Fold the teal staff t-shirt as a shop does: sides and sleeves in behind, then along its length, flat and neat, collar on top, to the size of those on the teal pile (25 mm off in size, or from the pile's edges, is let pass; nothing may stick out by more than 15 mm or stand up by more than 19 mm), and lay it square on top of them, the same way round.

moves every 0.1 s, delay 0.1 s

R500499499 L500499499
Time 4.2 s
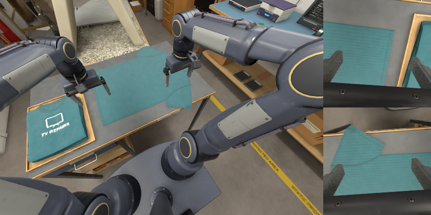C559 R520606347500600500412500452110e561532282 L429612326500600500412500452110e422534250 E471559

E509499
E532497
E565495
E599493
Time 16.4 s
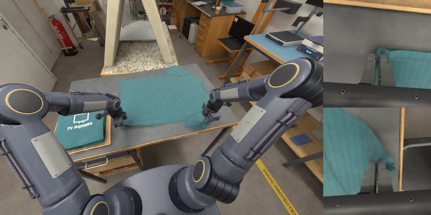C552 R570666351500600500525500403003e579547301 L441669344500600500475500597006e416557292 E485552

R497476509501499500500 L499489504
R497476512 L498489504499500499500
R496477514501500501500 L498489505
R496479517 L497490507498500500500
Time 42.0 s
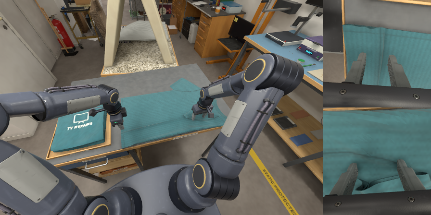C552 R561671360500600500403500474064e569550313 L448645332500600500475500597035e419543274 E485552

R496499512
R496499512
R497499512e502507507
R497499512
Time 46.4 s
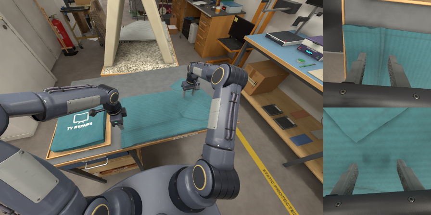C552 R549665404500600500404500472063e560571334 L448645331500600500475500597035e419543273 E485552

R494494499501490500496
R492492499501486500500
R491492499500484500494
R491491499500483499500
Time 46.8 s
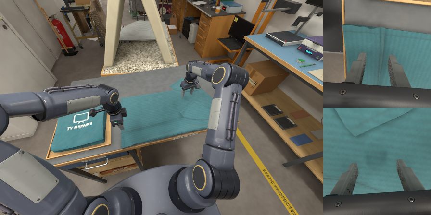C552 R547662404500600501410500456062e560570334 L448645331500600500475500597035e419543273 E485552

R490491499501482499500
R490490499501482500500
R490490499500482500496
R490490499500482500500
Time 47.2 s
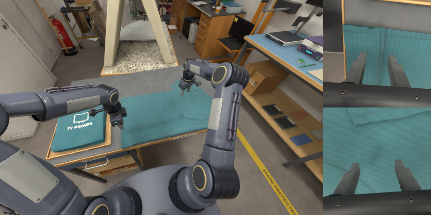C552 R543659404500600501425501434053e559569333 L448645332500600500475500597035e419543273 E485552

R489490499501481500500
R490490499501482500500
R490491499500482500496
R490491499500482500500
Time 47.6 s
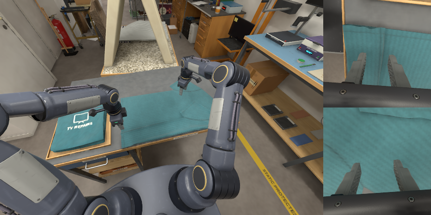C552 R538655404500600502446502416049e559568333 L448645332500600500475500597035e419543273 E485552

R490491499501482500497
R490490499501482499500
R490490499500482499500
R490491499500482500500
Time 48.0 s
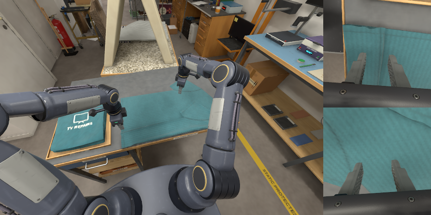C552 R534651404500600502471502404046e558567332 L448645332500600500475500597035e419543273 E485552

R490491499501482500496
R490490499501482500500
R491491499501483500500
R493492499500486500500
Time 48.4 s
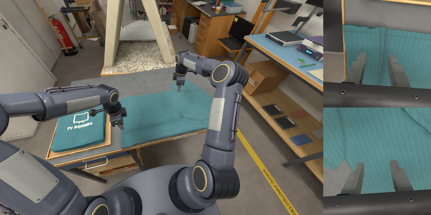C552 R530648404500600503497503400042e558567332 L448645332500600500475500597035e419543273 E485552

R493493499500488500500
R495495499500491500500
R496497499500494500500
R498498499500497500500
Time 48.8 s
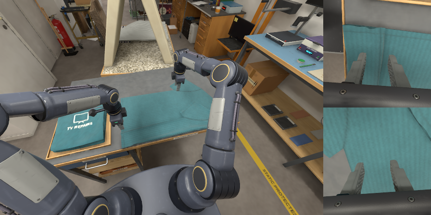C552 R527645404499600503514503401042e557567332 L448645332500600500475500597035e419543273 E485552

hold
hold
B501497501
B505489504
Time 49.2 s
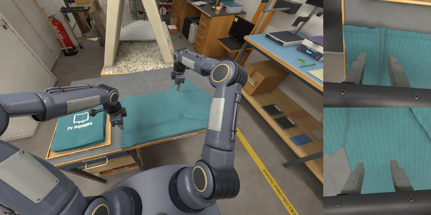C552 R527645404499600503515503401042e557567332 L448645332500600500475500597035e419543273 E485552

B510476507
B515464511
B520454514
B523448516
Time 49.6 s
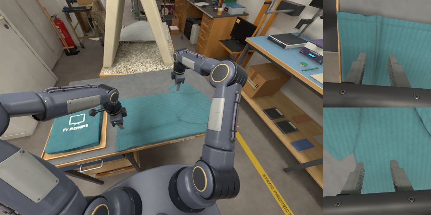C552 R527645405499600503515503401042e556567331 L448645332500600500475500597035e417543273 E485552

L500499499 B524444518
B525442519
B524444518
B522449516
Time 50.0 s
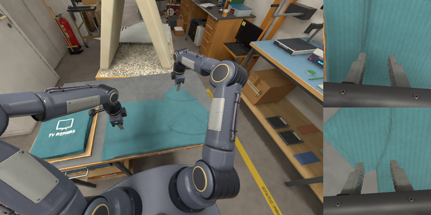C552 R527645404499600503515503401042e555567330 L448645332500600500475500597035e416543272 E485552

B518457513
B514467510
B509478507
hold
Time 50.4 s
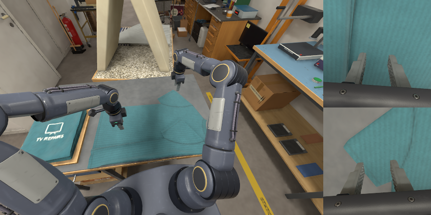C552 R526645404499600503515503401042e556566331 L447645331500600500475500597035e417543272 E485552

hold
hold
hold
hold
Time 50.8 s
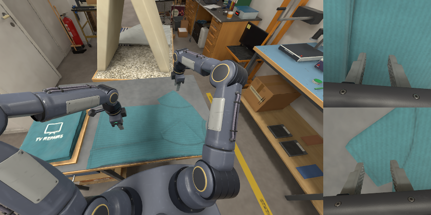C552 R527645404499600503515503401042e557566333 L448645331500600500475500597035e419543273 E485552

hold
hold
hold
R500500500 L497501502
R500502501 L494502505
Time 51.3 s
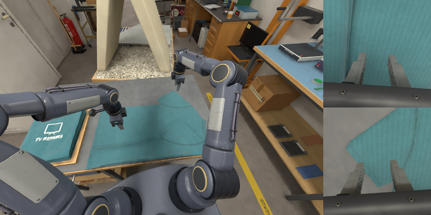C552 R527645404499600503515503401042e557567332 L448645332500600500475500597035e419543273 E485552

R499504503 L490504509500501500500
R499505504 L486505512
R499507505499500500500 L482507516500501500500
R499508507 L479508519500502500503
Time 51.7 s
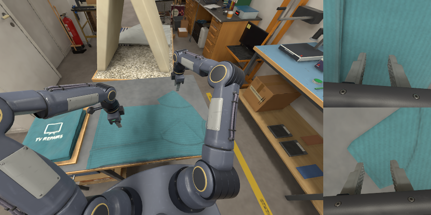C552 R527647406499600503515503401042e556568334 L443647336500600500476500597035e418544276 E485552

R498509507 L479509520
R498508507 L478509521500501500500
R499508507500501499500 L477509521499502500500
R499508507499501499500 L478508520
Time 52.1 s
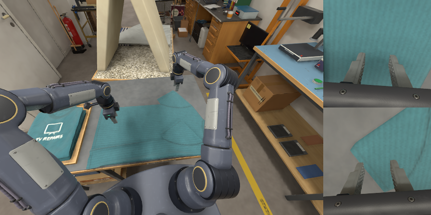C552 R526651409499600502515502401042e554573337 L433651345500600499478501598038e415549282 E485552

R499509507 L478509520500501500500
R499509507 L479509520500502500500
R499508507500500500500 L478509520
R499509507 L478508521500502500500
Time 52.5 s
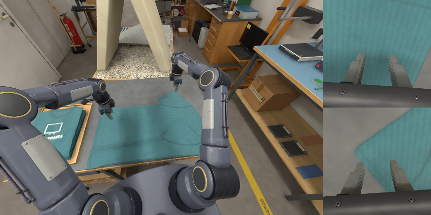C552 R526655413500600501514501401042e552578340 L424656355500600498481502598038e412556288 E485552

R499509507499500500500 L478508520
R499508508 L479509520500501500500
R499508508 L478509520500501500500
R499508507 L478508521500502500500
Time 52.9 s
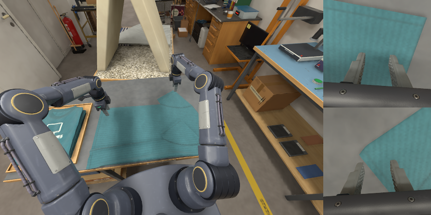C552 R525659417500600499514499401042e548585343 L415660364501600497483503598038e409564295 E485552

R499509507500501500500 L478508520
R499508506 L479509520500502500500
R499507505499500500500 L482507517
R499506504 L485506514
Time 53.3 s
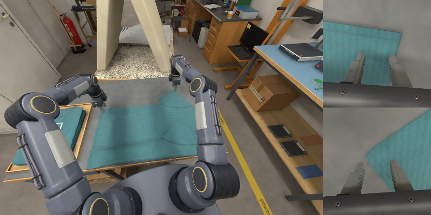C552 R525663420500600499513499401042e545592345 L405664373501600496486504599038e408574301 E485552

R499505502 L489504510
R500502501 L493503506500501500500
L496501503
R500499499
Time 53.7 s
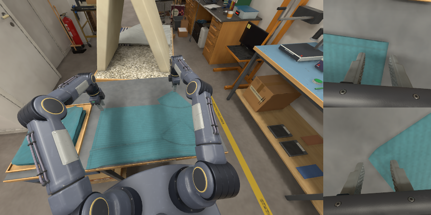C552 R524665422500600498514498401042e542597346 L401665377501600496486504599038e407581305 E485552

hold
hold
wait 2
L501498499
R501499498
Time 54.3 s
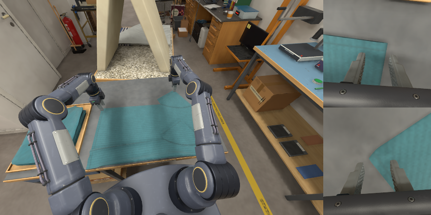C552 R524665422500600498514498401042e542597346 L401666377501600496486504599038e407581305 E485552

hold
L501499499
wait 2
R500502497 L500502499
R500504497 L500504499
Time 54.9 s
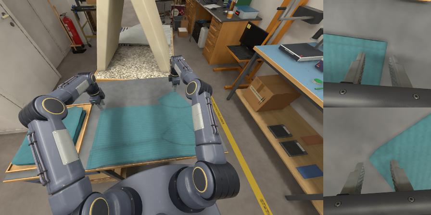C552 R525665422500600498514498401042e542597346 L401665377501600496486504599038e408581305 E485552

R500506498 L500506500
R500507498 L500507500
R499508498500500499500 L500508500
R499508497 L500509500
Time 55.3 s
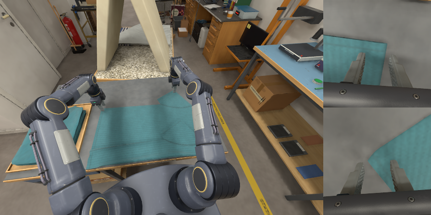C552 R524668421500600498514498401042e543598346 L401668377501600496486504599038e408582306 E485552

R499508497499500500500 L500509500
R500508498 L500508500
R500507498 L500506500
R500505498 L500505499
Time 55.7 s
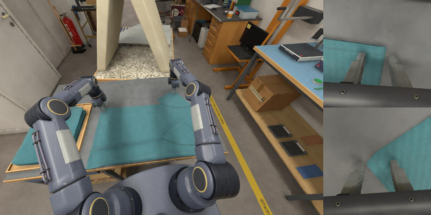C552 R524672421500600497514497401042e542600347 L401672378501600496486504599038e408585307 E485552

hold
hold
hold
R500502497500500500496 L500501498501500501496
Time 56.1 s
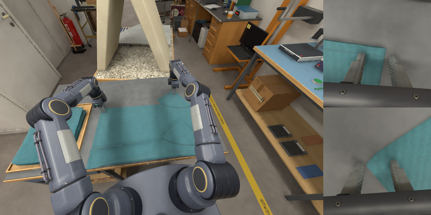C552 R524673421500600497513497401042e542601347 L401673378501600496486504599038e408586307 E485552

R500502496501500500492 L500501497501500501493
R500502495 L501501496
R501502495500500500488 L501501497501500500494
R501502497 L500501497
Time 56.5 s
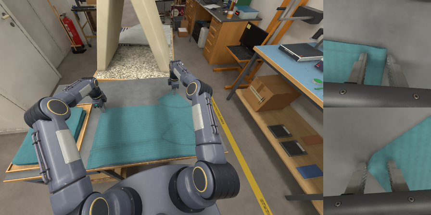C552 R524673420500600498514498401030e543599347 L401673377500600497486503599026e407584307 E485552

R501502497501500500495 L500501497501500500497
R501502496
R501502496501500500496 L500502497500500500496
R501502496 L501502496500500500500
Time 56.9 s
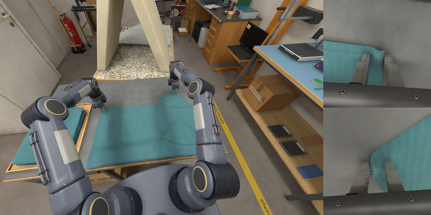C552 R524673419500600498514498401021e544597347 L401673377500600498486502599019e407583306 E485552

R501502496500500500496 L501502496501500500497
hold
R501502496500500500496 L500502496500500500492
R501502496 L501502494500500500492
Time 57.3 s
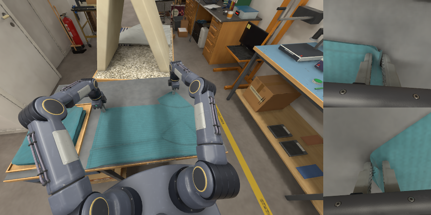C552 R524673419500600498514498401013e545595346 L401673376500600498487502599009e406582305 E485552

R501502496501500500494 L501502494501500500500
R501502495501500500494 L501502494
R501502495
R501502495 L500502497500500500500
